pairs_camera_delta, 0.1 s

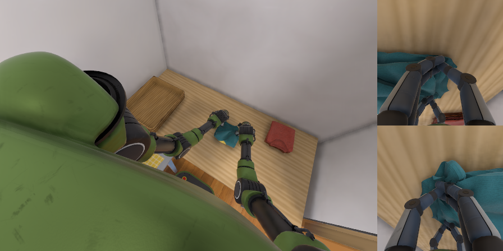R 381 51 986, -1 29 96, -61 76 -24, 0, tips 0 -1 144, 12 -1 146, -12 1 146. L 269 -22 1023, 17 40 90, 48 -83 28, 0, tips 0 2 145, 12 0 146, -12 -5 147. Base. Camera 924, 0 -45 -89

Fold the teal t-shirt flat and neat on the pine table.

R: position x=+0 y=+0 z=-1 rotation rx=-0.1 ry=+0.0 rz=+0.0 grip=+1 thumb thumb_x=+0 thumb_y=+20 thumb_z=-13 index index_x=+0 index_y=-18 index_z=-10 middle middle_x=+0 middle_y=-17 middle_z=-9 | L: position x=+0 y=+0 z=-1 rotation rx=+0.0 ry=-0.1 rz=+0.0 thumb thumb_x=+0 thumb_y=-22 thumb_z=-14 index index_x=+0 index_y=+16 index_z=-9 middle middle_x=+0 middle_y=+20 middle_z=-10 | base forward=+0 left=+0 turn_left=+0.0
